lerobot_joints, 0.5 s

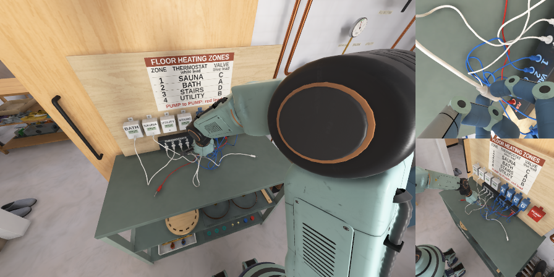R joints -14 11 112 -28 32 53, 496 72 183, 37 -13 -92, 88 -28 39, 19, tips 0 27 100, 15 7 136, -8 2 137. Torso joints 277. Base. Camera 53 186 685, 72 -21 -66, -29 -96 0
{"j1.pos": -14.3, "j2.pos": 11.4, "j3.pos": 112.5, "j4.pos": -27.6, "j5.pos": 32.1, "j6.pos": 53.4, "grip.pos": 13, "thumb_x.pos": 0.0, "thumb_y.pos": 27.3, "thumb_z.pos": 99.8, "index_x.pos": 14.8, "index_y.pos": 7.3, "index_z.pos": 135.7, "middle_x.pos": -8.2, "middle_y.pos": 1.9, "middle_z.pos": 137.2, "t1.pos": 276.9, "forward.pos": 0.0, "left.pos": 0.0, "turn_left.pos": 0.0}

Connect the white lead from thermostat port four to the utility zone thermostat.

{"j1.pos": -17.9, "j2.pos": 21.8, "j3.pos": 94.0, "j4.pos": -20.3, "j5.pos": 38.5, "j6.pos": 41.5, "grip.pos": 3, "thumb_x.pos": 0.0, "thumb_y.pos": 27.7, "thumb_z.pos": 100.1, "index_x.pos": 12.1, "index_y.pos": 7.4, "index_z.pos": 134.6, "middle_x.pos": -4.9, "middle_y.pos": 1.6, "middle_z.pos": 135.7, "t1.pos": 276.9, "forward.pos": -0.1, "left.pos": 0.0, "turn_left.pos": 0.0}
